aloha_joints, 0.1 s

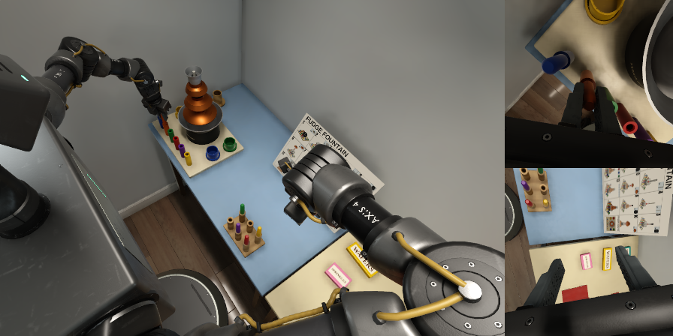R joints 123 29 -119 125 -57 -3 87, 505 -168 1226, 33 13 -94, 93 11 34, 68. L joints 65 62 -108 62 -40 1 -55, 470 638 879, 15 8 -99, 50 -87 0, 15. Torso joints 923. Base. Camera 182 -312 1867, 37 41 -83, 78 -63 4
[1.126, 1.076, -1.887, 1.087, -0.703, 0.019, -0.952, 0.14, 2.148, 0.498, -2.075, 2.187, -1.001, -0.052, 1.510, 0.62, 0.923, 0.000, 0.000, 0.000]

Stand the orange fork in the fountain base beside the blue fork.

[1.129, 1.069, -1.889, 1.073, -0.713, 0.030, -0.955, 0.27, 2.148, 0.498, -2.075, 2.188, -1.001, -0.052, 1.510, 0.62, 0.923, 0.000, 0.000, 0.000]
